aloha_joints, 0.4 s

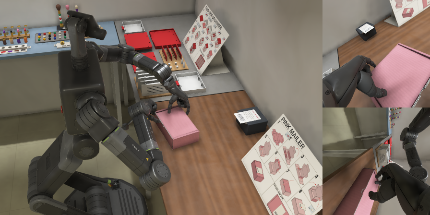R joints 45 35 -74 140 23 -67 -19, 315 11 913, 67 7 -74, -14 99 -4, 29, tips 15 16 124, 15 77 125, 6 44 74, -10 41 66, -22 39 59. L joints 56 39 -67 112 48 -69 60, 449 66 876, -17 -25 -95, -97 22 12, 53, tips 17 0 125, 15 -93 125, 7 -44 74, -10 -40 66, -21 -39 60. Torso joints 305. Base. Camera 8 -1267 2088, 19 74 -65, 97 -25 1
[0.982, 0.684, -1.175, 1.946, 0.834, -1.198, 1.052, 0.56, 0.017, 0.000, 0.125, 0.015, -0.093, 0.125, 0.007, -0.044, 0.074, -0.010, -0.040, 0.066, -0.021, -0.039, 0.060, 0.786, 0.606, -1.292, 2.450, 0.395, -1.177, -0.323, 0.30, 0.015, 0.016, 0.124, 0.015, 0.077, 0.125, 0.006, 0.044, 0.074, -0.010, 0.041, 0.066, -0.022, 0.039, 0.059, 0.305, 0.000, 0.000, 0.000]

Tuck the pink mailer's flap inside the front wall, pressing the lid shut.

[0.981, 0.707, -1.190, 1.976, 0.788, -1.161, 1.074, 0.53, 0.016, -0.003, 0.124, 0.015, -0.092, 0.125, 0.007, -0.044, 0.074, -0.010, -0.040, 0.065, -0.021, -0.039, 0.059, 0.789, 0.605, -1.291, 2.451, 0.398, -1.181, -0.322, 0.30, 0.015, 0.016, 0.125, 0.015, 0.077, 0.125, 0.006, 0.044, 0.075, -0.010, 0.041, 0.066, -0.021, 0.040, 0.059, 0.303, 0.000, 0.000, 0.000]
